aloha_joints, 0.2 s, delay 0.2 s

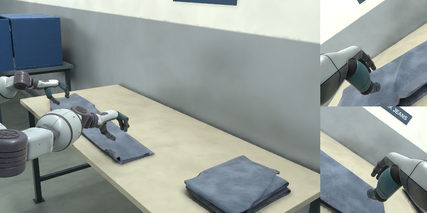R joints 127 90 -99 133 19 -40 74, 695 -371 101, 53 5 -85, 84 8 53, 44, tips 21 26 153, 30 90 155, 6 90 155. L joints 52 58 -13 139 24 -65 47, 684 265 96, 52 -7 -85, -85 10 -52, 44, tips 22 -26 154, 30 -90 155, 6 -90 155. Torso joints 280. Base. Camera -54 -1654 733, 58 75 -32, 80 -60 3
[0.902, 1.018, -0.232, 2.433, 0.418, -1.137, 0.813, 0.37, 0.022, -0.026, 0.154, 0.030, -0.090, 0.155, 0.006, -0.090, 0.155, 2.215, 1.566, -1.735, 2.324, 0.329, -0.697, 1.298, 0.37, 0.021, 0.026, 0.153, 0.030, 0.090, 0.155, 0.006, 0.090, 0.155, 0.280, 0.000, 0.000, 0.000]

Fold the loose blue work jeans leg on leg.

[0.900, 1.019, -0.231, 2.431, 0.419, -1.133, 0.813, 0.37, 0.022, -0.025, 0.154, 0.030, -0.091, 0.155, 0.006, -0.090, 0.155, 2.215, 1.563, -1.735, 2.323, 0.328, -0.699, 1.299, 0.37, 0.021, 0.026, 0.153, 0.030, 0.090, 0.155, 0.006, 0.090, 0.154, 0.280, 0.018, 0.003, -0.002]
